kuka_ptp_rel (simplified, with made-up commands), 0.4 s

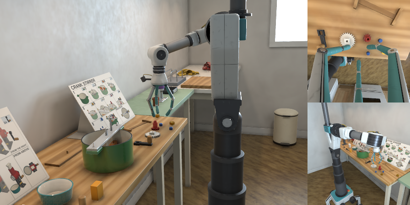R joints 91 89 -108 120 -99 73 -24, 336 -372 99, 2 2 -100, -54 -84 -3, 61, tips 0 -38 199, 32 19 199, -32 18 199. Torso joints 461. Base. Camera -14 1135 542, 24 -94 -24, -97 -23 -4

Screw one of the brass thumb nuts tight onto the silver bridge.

PTP_REL {A1 -4.07, A2 6.78, A3 0.05, A4 -7.23, A5 1.06, A6 -3.77, A7 -25.27}
GRIP(61.6)
